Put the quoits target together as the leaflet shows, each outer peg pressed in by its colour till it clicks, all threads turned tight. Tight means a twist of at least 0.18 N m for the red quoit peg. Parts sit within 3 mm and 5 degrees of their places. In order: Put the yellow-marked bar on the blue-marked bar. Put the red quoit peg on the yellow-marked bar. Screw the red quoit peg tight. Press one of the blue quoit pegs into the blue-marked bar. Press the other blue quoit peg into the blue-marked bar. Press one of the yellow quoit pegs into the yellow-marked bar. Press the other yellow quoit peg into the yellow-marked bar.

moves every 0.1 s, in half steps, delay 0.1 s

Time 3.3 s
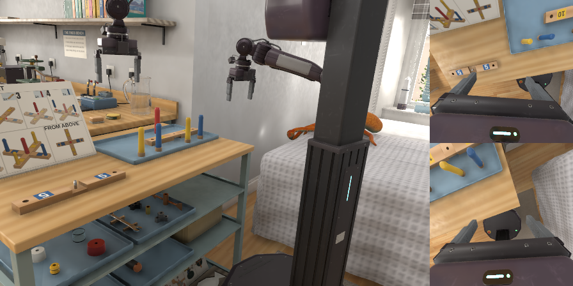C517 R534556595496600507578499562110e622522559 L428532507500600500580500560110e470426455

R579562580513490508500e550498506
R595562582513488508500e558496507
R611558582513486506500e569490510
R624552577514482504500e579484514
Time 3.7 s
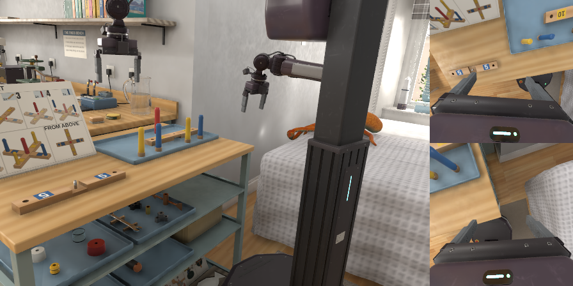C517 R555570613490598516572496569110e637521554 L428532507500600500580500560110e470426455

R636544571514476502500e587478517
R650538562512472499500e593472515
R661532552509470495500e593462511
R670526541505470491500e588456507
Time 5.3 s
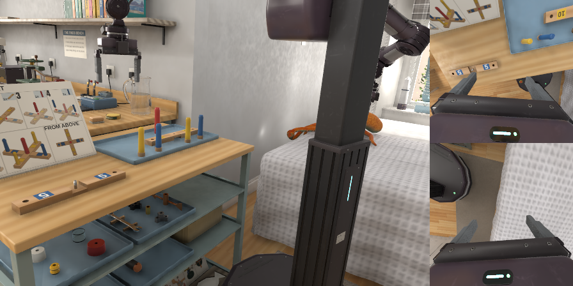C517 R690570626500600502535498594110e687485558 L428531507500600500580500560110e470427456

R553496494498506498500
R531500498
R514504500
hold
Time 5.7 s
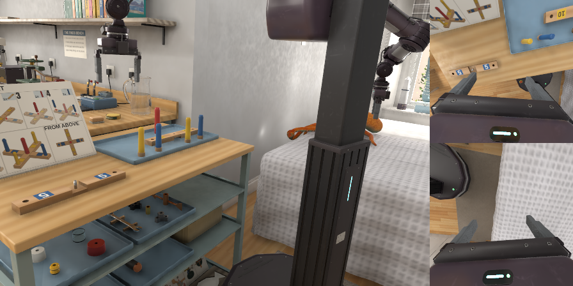C517 R697568625502600501538498593110e689483558 L428531507500600500580500560110e470427456

hold
R504506502
B500502506
B501505517
B501510529
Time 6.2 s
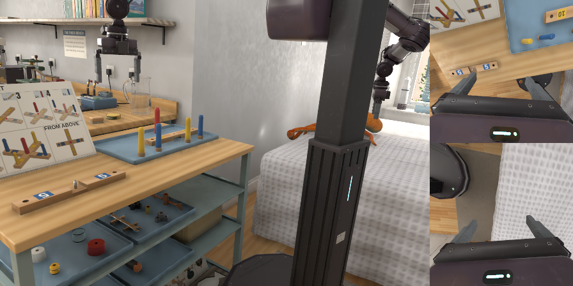C517 R696569626502600501537498593110e687483559 L428531505499600500579501561110e470427453

B502514541
B502517552
R500504500 B502520561
B502523567
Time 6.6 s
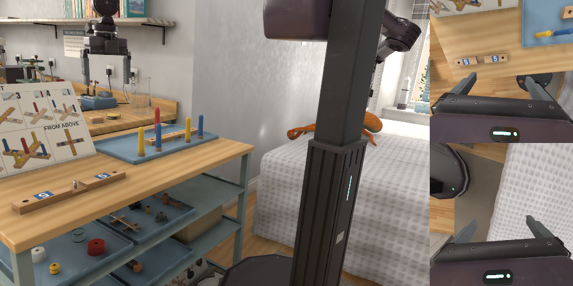C517 R673568636502600501524498597110e672483570 L424532479500600500570500571110e475427431

B502524572
B502524575
B502525575
B502525573
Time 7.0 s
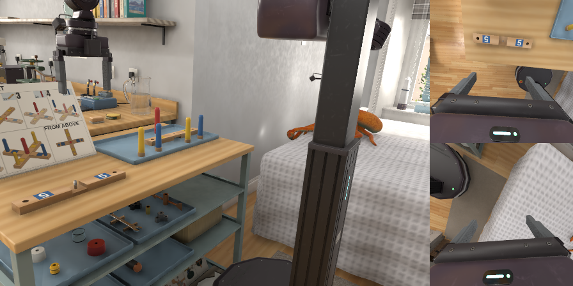C517 R635568645501600502502498600110e648483581 L427532438500600500553500585110e487427402

B502523569
B502520562
B501517554
B501514544
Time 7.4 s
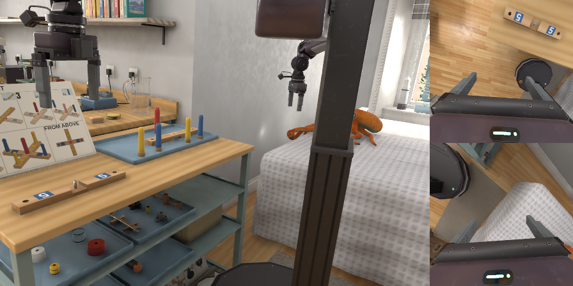C517 R598569647501600502481499598110e626483585 L437532401500600500534500594110e502427378

B501510532
B501507521
L520496486 B500503510
R504502500 L517494496 B502502508
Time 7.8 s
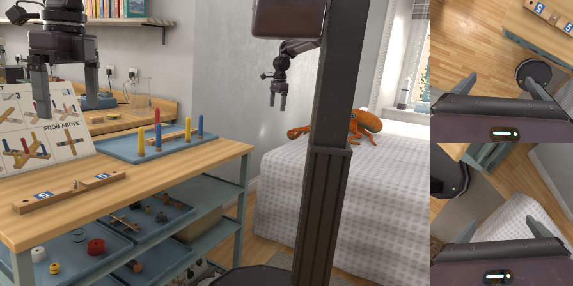C517 R583568645501600502473498596110e620483583 L443532387500600500526500597110e511427370

Le479496510 B505504516
B509506530
B512508542
L507502493500500500500 B515511553
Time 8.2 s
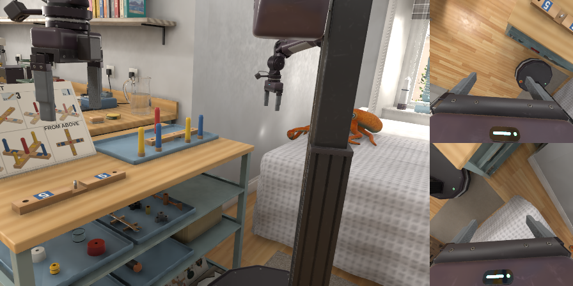C517 R570569645500600502466499594110e608483586 L448531379500600499519501598110e516425365

B517513561
B518515568
B519516572
L512494503 B520516575
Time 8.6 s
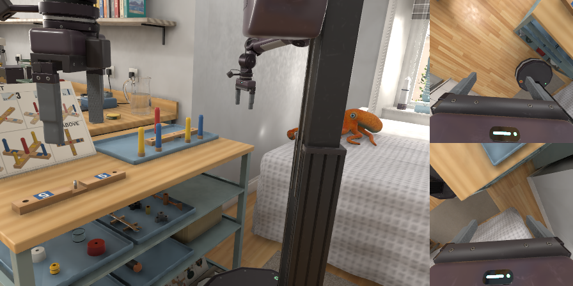C517 R531568637500600502449498586110e579483588 L462532352500600500500500600110e534425353

B520515575
B519515573
B518514569
B516513563
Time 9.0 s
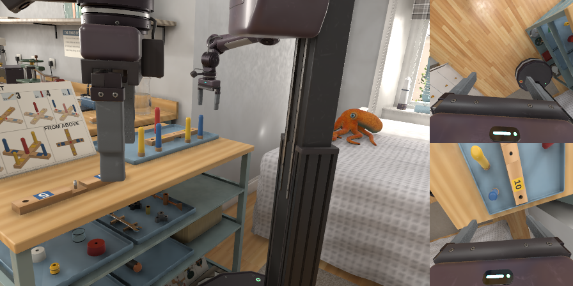C517 R488569622500600502431499572110e546483583 L487531328500600499478501597110e554425344

B514511555
L495508489 B512510545
L495508493 B510508534
L498502500e500512496 B507505522
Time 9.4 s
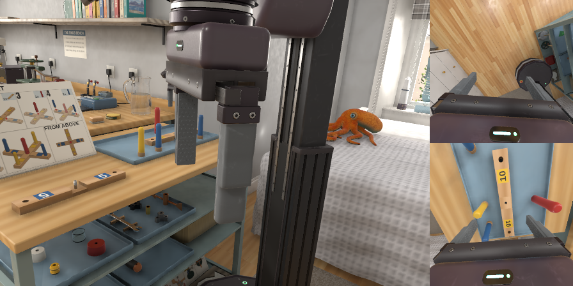C517 R461569603500600502420499560110e526483576 L506532313500600500463500593110e567426340

Le502508498 B503502509
hold
hold
hold
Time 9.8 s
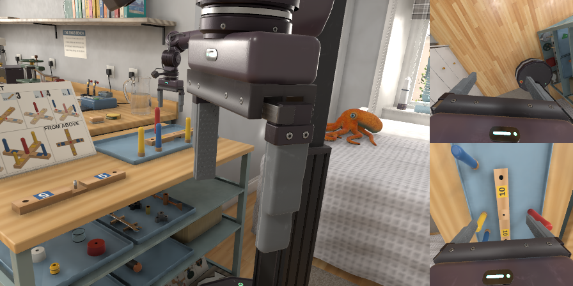C517 R457569600499600502419499558110e525483575 L509532311500600499460501592110e569427339

hold
hold
hold
hold
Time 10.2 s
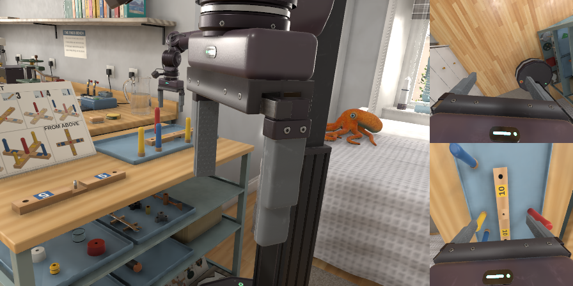C517 R457569600500600502419499558110e524483575 L509532311500600499460501592110e568427339

hold
hold
R500508500e498508500 L502508500e498510500
R500522500e498522500 L502522500e498524500
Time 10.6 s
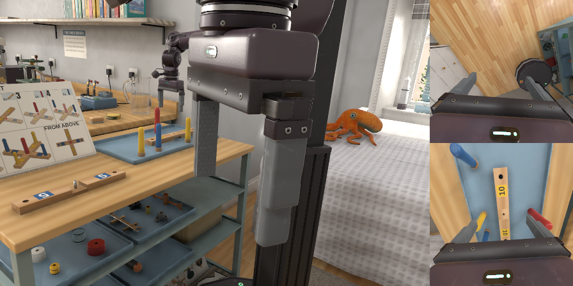C517 R457569600499600502419499558110e524484575 L509532311500600499460501592110e568428339

R502530500e500532500 L502532500e500532500
R502528500e500530500 L502528500e500528500
Re500518500 L502514500e500516500
hold
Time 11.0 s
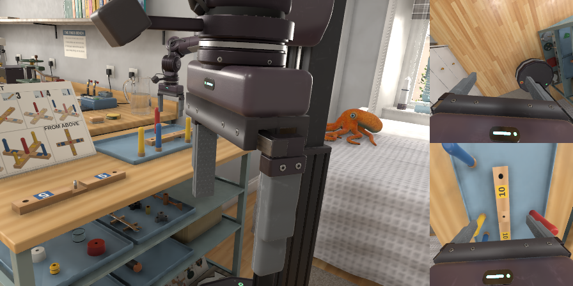C517 R457575600500600502419499558110e524490575 L509538311500600499460501592110e568434339

R502500502
hold
hold
R500522502500500500460
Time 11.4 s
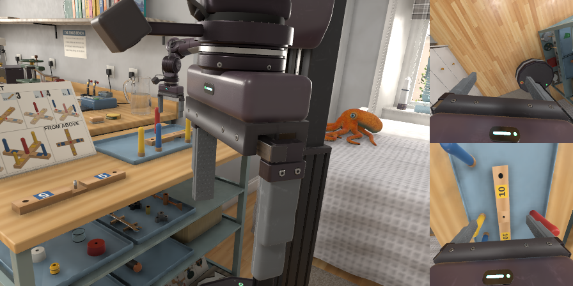C517 R457575601499600502419499558110e524490575 L509538311500600499460501592110e568434339

R498548504498500500500
R493572507
R491588509498502500500 L502498502
R495588505
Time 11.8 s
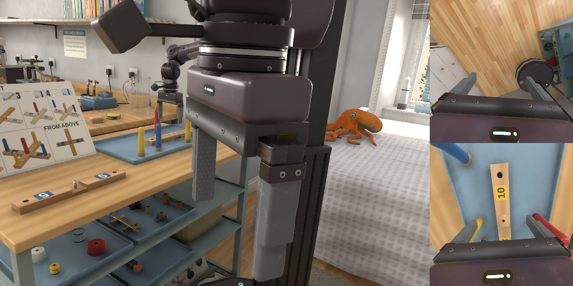C517 R456588601500600500419500559110e518494574 L509538311500600499460501592110e568434339

R500576502
R502554502
R502534500
R502514500500500500460
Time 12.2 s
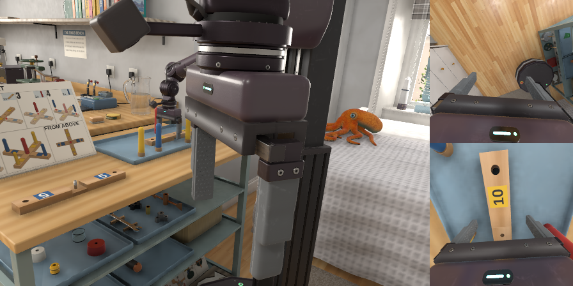C517 R455603602500600500419500559094e513498572 L509538311500600499460501592110e568434339

R502504500
hold
R502500500500500502460
R502498500500500502460
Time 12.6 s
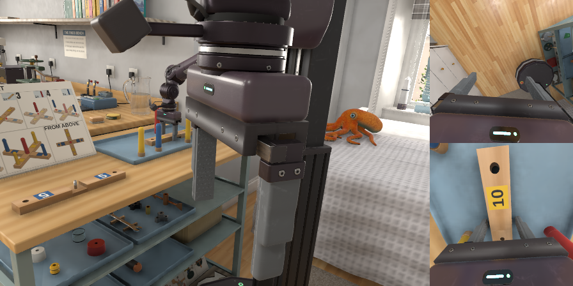C517 R455604602500600500419500559055e513498572 L509538311500600499460501592110e568434339

R502498500500500500460
R502498500500500500490
R500496500500500500490
R502482500500500500490
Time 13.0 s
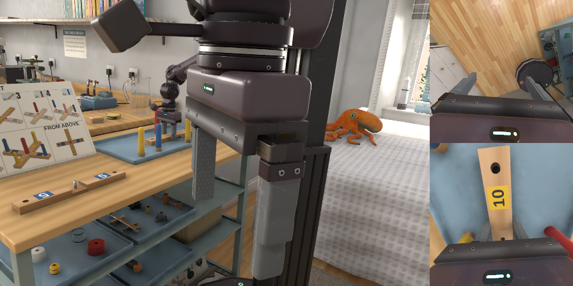C517 R455604602500600500419500559044e513498572 L509538311500600499460501592110e568434339

R500468500
R502464500
R502466500
R502478500
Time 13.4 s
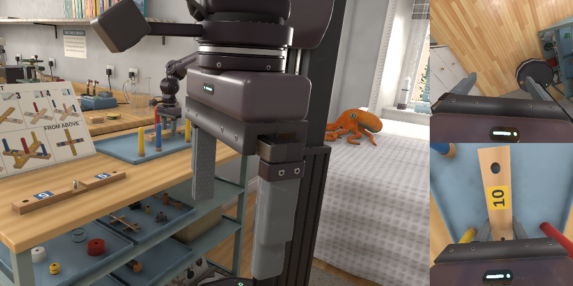C517 R455597602500600500419500559044e516496573 L509538311500600499460501592110e568434339

hold
hold
R500478498502494500500
R497454494502488500500
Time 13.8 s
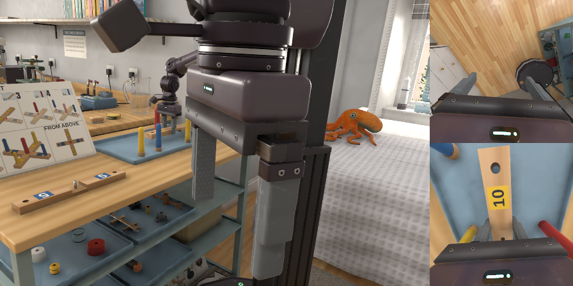C517 R455595602500600500418500558044e517495574 L509538311500600499460501592110e568434339

R490434479500480498500
R482422464500476500500
R471426444500474500500e501488508
R464440427500472500500e486484512
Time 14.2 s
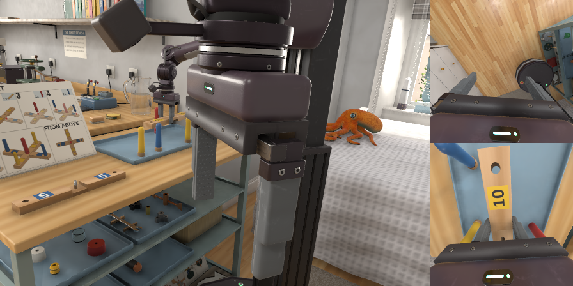C517 R451580594500600501410499543044e520490576 L509538311500600499460501592110e568434339

R460454417498472500500e474474519
R460466411498472498500e463466524
R461476407500472500500e453468523
R463482403500472500500e448478516
